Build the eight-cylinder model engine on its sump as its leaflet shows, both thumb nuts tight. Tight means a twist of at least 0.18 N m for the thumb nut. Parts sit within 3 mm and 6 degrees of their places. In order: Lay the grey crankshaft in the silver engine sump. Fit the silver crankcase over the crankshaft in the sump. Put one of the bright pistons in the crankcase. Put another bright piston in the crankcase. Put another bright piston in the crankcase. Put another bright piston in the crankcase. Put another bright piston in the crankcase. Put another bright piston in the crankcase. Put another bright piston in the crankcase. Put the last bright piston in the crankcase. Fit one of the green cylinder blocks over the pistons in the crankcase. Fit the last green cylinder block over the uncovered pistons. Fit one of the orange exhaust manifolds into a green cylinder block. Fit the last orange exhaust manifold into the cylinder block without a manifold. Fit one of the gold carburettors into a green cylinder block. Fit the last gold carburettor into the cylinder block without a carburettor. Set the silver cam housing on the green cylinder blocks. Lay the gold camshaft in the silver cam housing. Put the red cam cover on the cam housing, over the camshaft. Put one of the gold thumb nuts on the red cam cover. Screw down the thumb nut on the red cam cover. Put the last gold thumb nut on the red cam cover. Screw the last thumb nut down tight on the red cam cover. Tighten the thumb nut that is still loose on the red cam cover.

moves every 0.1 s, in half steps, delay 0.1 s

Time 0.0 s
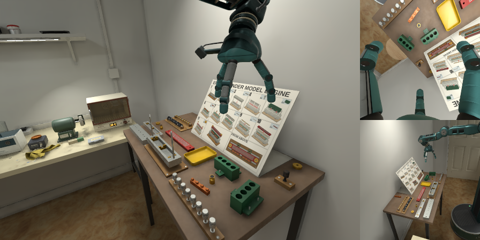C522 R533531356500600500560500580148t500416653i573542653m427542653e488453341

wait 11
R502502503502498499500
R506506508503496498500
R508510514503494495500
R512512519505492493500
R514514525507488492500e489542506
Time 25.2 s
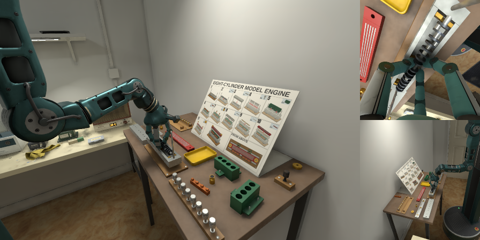C522 R471584397499600503414500449015t500482653i512507653m486508651e419528333

R500500500t500501500i499499500m500499500
R500498500t500499500i501500500m499500500
R500496500t500498500i501501500m499501500
R501496502t500498499i502501499m498501499
Rt500498500i502501500m497502500
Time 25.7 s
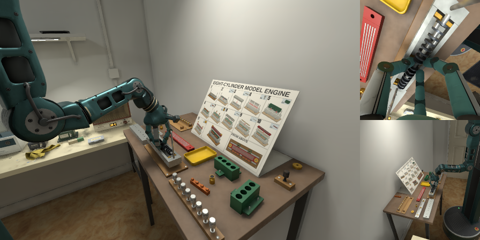C522 R471583397499600503414500449018t500480654i513508653m485508651e419528333

Rt500493500i509505500m492505501
Rt500491500i512507500m488507502
Rt500492499m491505501
Rt500496499m496502501
hold
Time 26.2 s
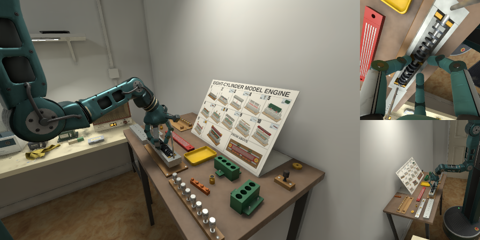C522 R471583397498600503414500449041t500471653i524514653m475515652e419528333

R499496498
R497488499
R495486498
R490490496497500499500
R488498492495500498500
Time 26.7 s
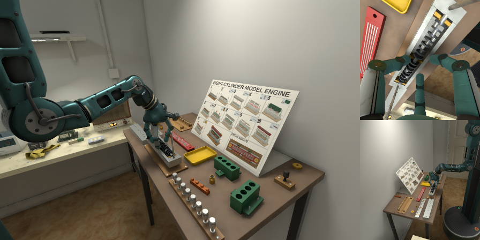C522 R471581397499600503414500449044t500470652i526515653m474515653e418528332

R487500495
R490502496497502499500
R494506496
R499508498
R500508500
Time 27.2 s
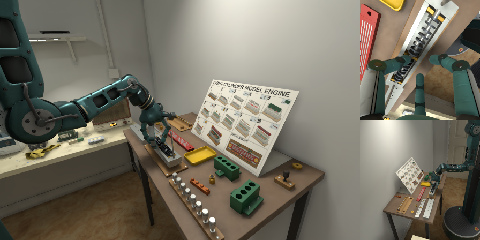C522 R468581396500600500414500450044t500470652i526515653m474515653e418528331

R500506500m499500500
hold
R500502500
R499500503
R498500505
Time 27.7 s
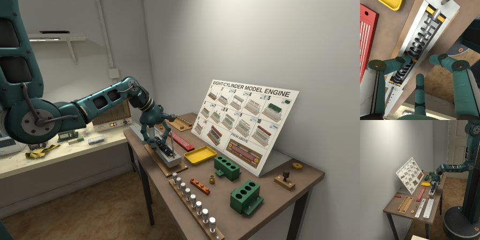C522 R468583395500600500413500450044t500470652i526515653m474515653e418528331

R498500505
R498500505
hold
hold
R501500497
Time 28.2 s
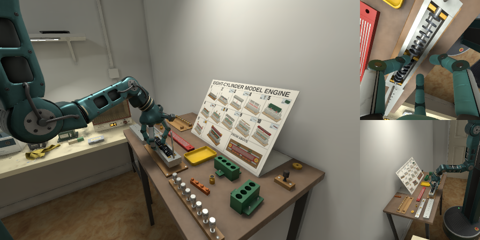C522 R467583397500600500413500450044t500470652i526515653m474515653e418528331

R502498495
R502490495
R502488495
R501492497
hold
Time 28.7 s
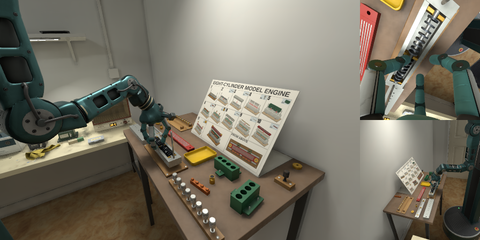C522 R468581396500600500414500450044t500470652i526515653m474515653e418528331

hold
R500480500t500498500i501501500m499501500
R500458500t500493500i506504500m494504500
R499430503t500488500i511506500m489506500
R496408506t500484500i514508500m486508500
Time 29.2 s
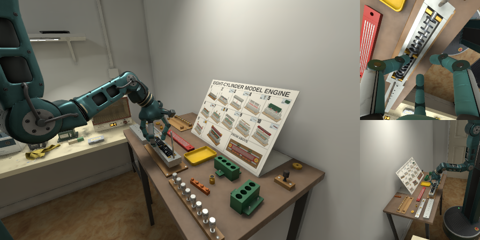C522 R468577395500600500413500450048t500467652i528516653m472516653e418528331

R490388519t500486500i513507500m487507500
R484384530
R473404545498498501500
R464434560
R454472577
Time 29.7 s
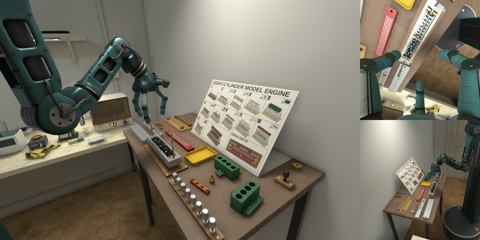C522 R465551401500600500414501450084t500450652i543525653m457525653e424528341

R446506589
R440540598
R439562600
R440580596503498501500
R444590592
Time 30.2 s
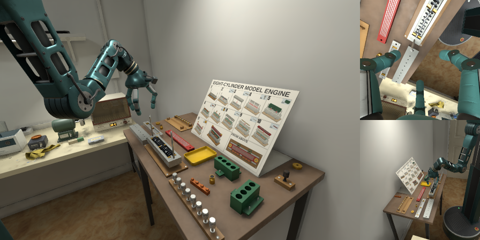C522 R451554424500600499414500449085t500449652i544525653m456525653e424525357

R447596586
R450598583
R455592575502498499500
R463582563
R473564545
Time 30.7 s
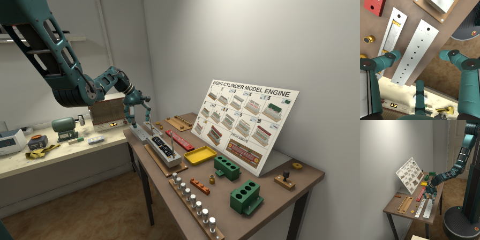C522 R437578445500600499415500448085t500449652i544525653m456525653e421520371

R482544529503500501500
R491522515
hold
hold
hold
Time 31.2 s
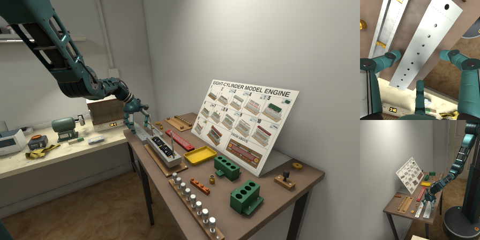C522 R433588452500600500415500448085t500449652i544525653m456525653e419516379

R502518499
R503534501
R503538501
R501532502
R500520500
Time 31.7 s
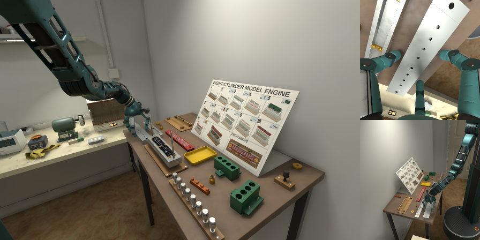C522 R433593452500600500415500448085t500449652i544525653m456525653e419515381

hold
hold
hold
Rt500503500i498499500m502499500
Rt500509500i493496500m507496500
Rt500512500i490494500m510494500
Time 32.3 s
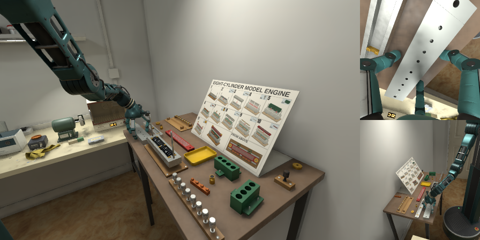C522 R433596452500600500415500448084t500450652i544525653m456525653e419514382

Rt500512500i490494500m511494500
Rt500499500i490494500m507496500
Rt500508498i492495498m508495498
Rt500516495i484491494m516490494
Rt500524493i480488491m521487491
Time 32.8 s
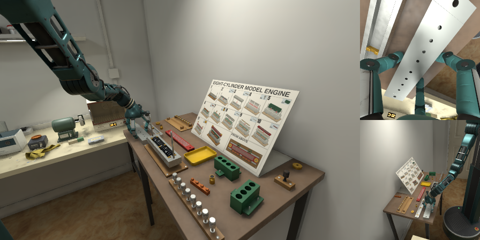C522 R433596452500600500415500448066t500455653i534520653m465520653e419514381

Ri482489493m518488493
Rt500522494i485490494m515490494
Ri487490495m513490495
Ri488490495m513490495
Ri489490495m512489495
Ri489489495m512489495
Ri489488495m511488495
R501498502i490488495m511488495
Ri490487496m510487495
Rt500523494i490487496m510486495
Ri491486496m510486495
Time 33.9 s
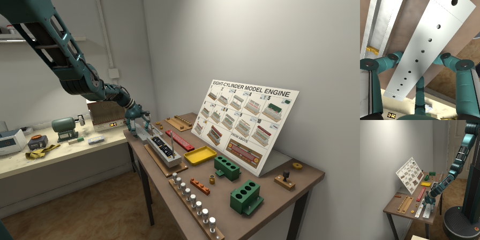C522 R433596452500600500415500448059t500454652i530517651m470517651e419514382

Ri491486495m509486495
Ri492486495m509486495
R500488500i492486496m508485496
R500470500i493486496m508485496
R502440499i493485496m507485496
R502408499i493485496m507485496
R504376494i494485496m507485496
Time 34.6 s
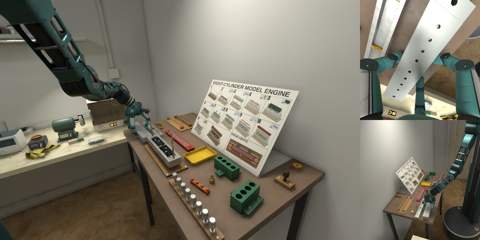C522 R433591453500600500415500448059t500454652i530517651m470517651e420516379

R509360485i494485496m506484496
R517356474i495485496m506484496
R524360464i495485496m506484496
R534366450i495485496m506484496
R545378434500502500500i483490494m517490494
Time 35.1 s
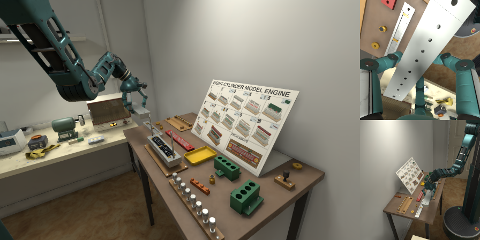C522 R436558448500600500415500448060t500455652i530517651m470517651e421518375

R555394417
R566414402497502499500
R572442391497502499500i485491494m514492494
R577472382
R577502382498502501500i487492495m512492495
